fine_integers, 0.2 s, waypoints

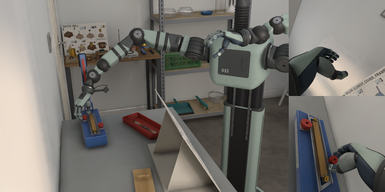R 511 -601 79, 0 0 -100, 99 -10 0, 31, tips 13 17 105, 19 61 106, 5 61 105, -8 34 55. L 435 1 452, 59 -50 -64, -49 41 -77, 49, tips 12 -8 104, 17 -70 105, 4 -70 105, -11 -71 102. Base. Camera 1567 433 755, -78 -50 -37, -53 85 -4
51051,-60092,7895,-23339,-21017,43,3086,1273,1747,10451,1935,6093,10552,507,6093,10479,-842,3361,5507,43452,149,45199,-10888,23170,-10918,4913,1240,-849,10410,1731,-7013,10531,379,-7032,10536,-1074,-7111,10205,0,0,0

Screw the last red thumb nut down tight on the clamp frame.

51051,-60031,7971,-23378,-20961,13,3114,1255,1745,10516,1933,6100,10550,505,6101,10475,-840,3366,5482,43417,227,45209,-10867,23152,-10916,4945,1250,-826,10409,1728,-7030,10531,383,-7048,10539,-1071,-7128,10207,5,16,0
